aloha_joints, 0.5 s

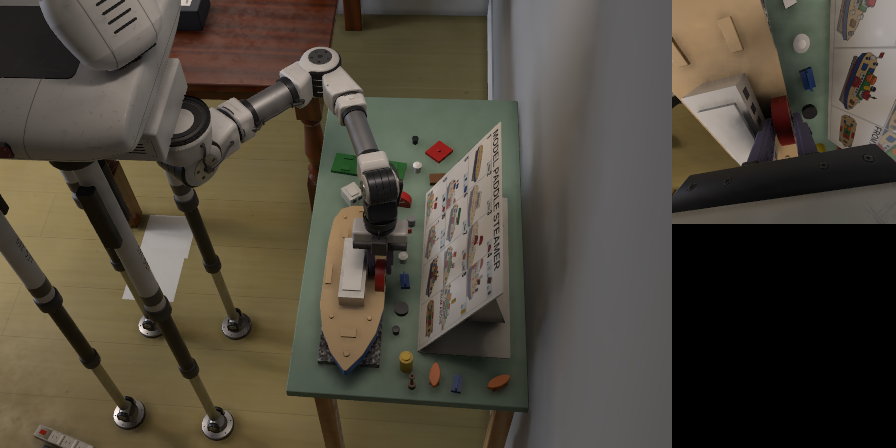R joints -54 87 89 124 88 81 20, 635 -105 90, 0 -21 -98, 100 0 0, 25. Torso joints 594. Base. Camera 736 -1012 1528, -12 57 -81, 99 10 -7
[-0.940, 1.513, 1.558, 2.167, 1.538, 1.412, 0.345, 0.23, 0.594, 0.000, 0.000, 0.000]

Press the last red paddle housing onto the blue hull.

[-0.961, 1.577, 1.465, 2.164, 1.437, 1.468, 0.283, 0.23, 0.594, 0.000, 0.000, 0.000]
